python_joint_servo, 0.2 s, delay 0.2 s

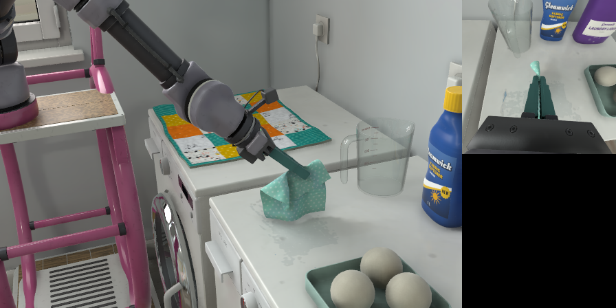R joints -17 57 35 98 107 10 18, 699 477 962, 11 74 -67, 99 -15 0, 2. Camera 1552 67 1442, -87 27 -42, 32 95 -4
arm.servo_j([-0.299, 0.994, 0.603, 1.708, 1.865, 0.167, 0.319])
arm.gripper.move(0.002)

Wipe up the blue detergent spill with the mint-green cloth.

arm.servo_j([-0.590, 0.835, 0.307, 1.899, 2.181, 0.421, 0.113])
arm.gripper.move(0.004)
